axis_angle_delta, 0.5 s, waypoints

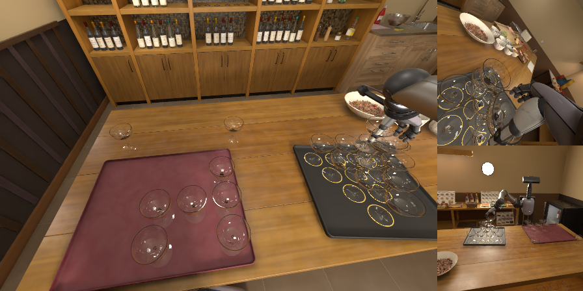R 557 -436 1154, 0 -2 -100, 28 -96 2, 81, tips 7 -8 103, 18 86 104, 3 89 102, -11 86 101. Base. Camera 131 8 1500, 68 9 -72, 13 -99 0

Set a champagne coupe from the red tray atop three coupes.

position: 0.3 -0.1 -1.5; rotation: -0.46 -0.82 0.35 0.1; gripper: 6.8; thumb: -0.1 1.3 0.3; index: -0.1 -0.4 0.1; middle: 0.0 -0.5 0.0; ring: 0.1 -0.4 0.1
base: 0.0 0.0 0.0
